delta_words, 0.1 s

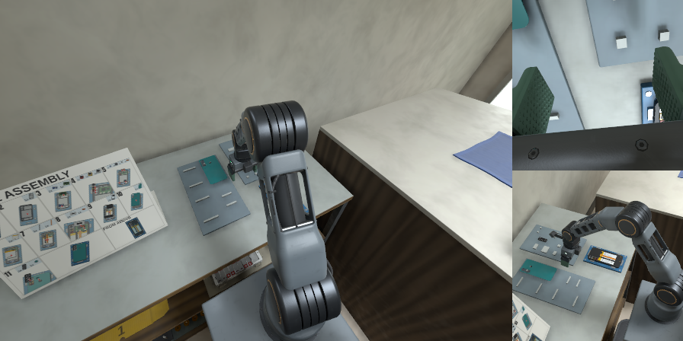R -53 625 576, -6 99 12, 88 0 48, 87. Base. Head -29 47. Camera 691, 0 73 68, 100 0 0

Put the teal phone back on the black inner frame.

R left 49 down 2 away 24 tipaway 0 B500500500
